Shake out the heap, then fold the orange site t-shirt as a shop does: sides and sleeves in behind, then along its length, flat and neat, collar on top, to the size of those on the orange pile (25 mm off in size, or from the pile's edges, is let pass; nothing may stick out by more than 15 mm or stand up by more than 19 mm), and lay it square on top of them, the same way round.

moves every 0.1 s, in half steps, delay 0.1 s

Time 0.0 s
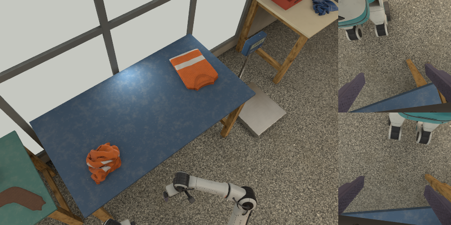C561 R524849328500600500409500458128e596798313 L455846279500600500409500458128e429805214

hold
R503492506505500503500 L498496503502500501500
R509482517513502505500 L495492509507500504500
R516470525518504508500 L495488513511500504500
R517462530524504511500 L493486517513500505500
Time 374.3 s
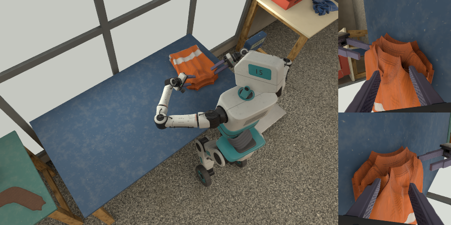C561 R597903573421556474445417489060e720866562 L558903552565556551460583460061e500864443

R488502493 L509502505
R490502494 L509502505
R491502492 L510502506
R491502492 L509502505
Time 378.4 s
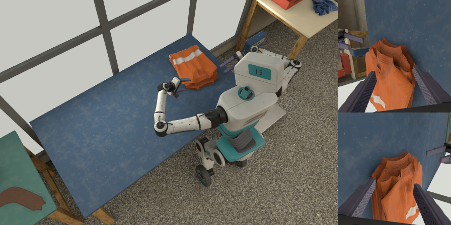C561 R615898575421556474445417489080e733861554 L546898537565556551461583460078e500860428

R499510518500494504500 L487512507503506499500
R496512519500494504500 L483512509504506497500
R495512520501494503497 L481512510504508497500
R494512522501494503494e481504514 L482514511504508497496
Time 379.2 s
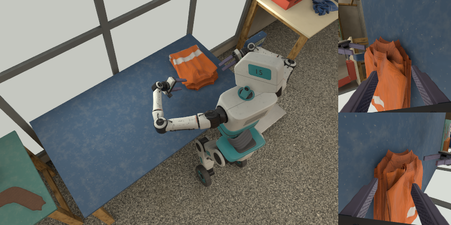C561 R613903583421551466452414483071e724866560 L539903542572551547460586469071e500865437

R486512522 L491512520
R482512520500500500500 L493512521
R480512519 L493512521
R477510517 L493510521502500501497
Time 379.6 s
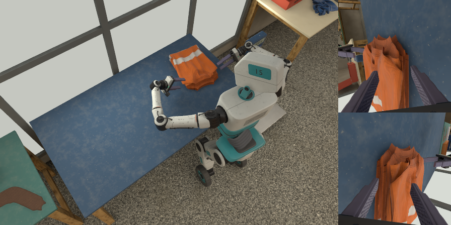C561 R610905588421550464453414483068e718868562 L538906547574550545460586470068e501867443

R476508514 L495510520
R477508512500500500497 L499508518
R481506510 L500506516
R483506509 L498504515
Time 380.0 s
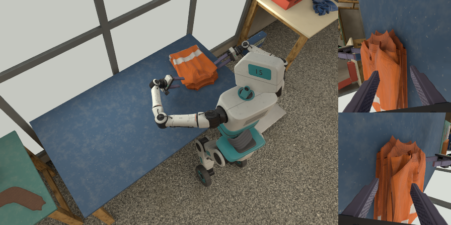C561 R605907591421550464453413483068e713870565 L537908551574550545459586471065e502868447

R490504506 L499504511
hold
L500500500
hold
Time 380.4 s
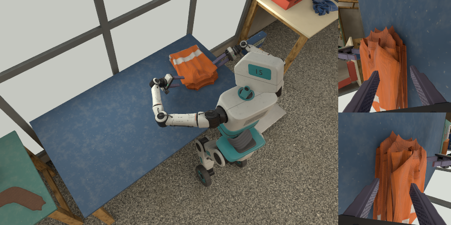C561 R603908592421550464453414483065e711870565 L537908553573550546459586471065e502869448

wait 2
R499500497 L503500502
R497498494 L508502502
R497498494 L510502503
R497500494 L510502503
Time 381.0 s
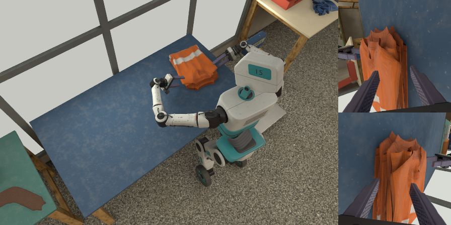C561 R603907591421550464453414483065e712870565 L538909553573550546459586471065e502869448

R497500494500502500500 L510500503500498500500
R497498494 L511500504
R497496494 L510500506
R495498493 L510502506
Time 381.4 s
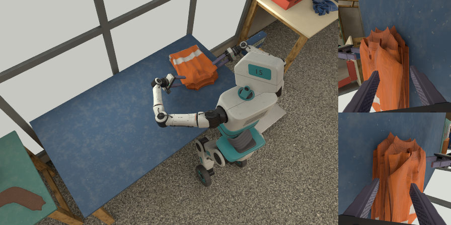C561 R602907590421550465453414483065e713870565 L540909554573550546459586470065e502869449

R495498493 L511500504
R495498493 L511500504
R495496493 L510500506
R497496494 L510500506
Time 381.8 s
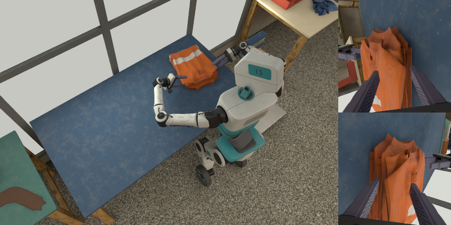C561 R601907588421550465453414483065e713870565 L543909555573550546459586470065e502870449

R497496496502500501500 L510498503
R497494496 L506498501500500500497
R499494497 L502496501
R500492500500500500497 L500494500
